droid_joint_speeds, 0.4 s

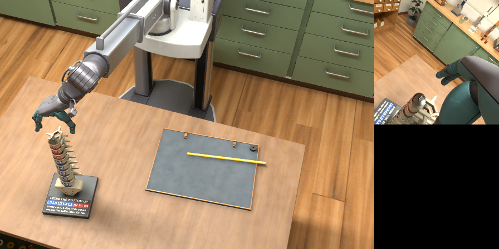R joints -3 112 303 -35 -97 76, 837 -54 399, 12 4 -99, 19 -98 -2, 91, tips 15 -6 122, 24 102 120, 6 98 123, -8 32 78, -18 33 71. Torso joints 629. Base. Camera 1570 564 1615, -58 -15 -80, -29 96 3

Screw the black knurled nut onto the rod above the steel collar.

[-0.20, 0.01, -0.078, -0.05, -0.11, 0.15, 0.35, 0.001, 0.033, 0.000, 0.000, -0.024, 0.006, 0.000, -0.031, 0.000, 0.000, 0.000, 0.000, 0.000, 0.000, 0.000, 0.000, 0.000, 0.000, 0.000]
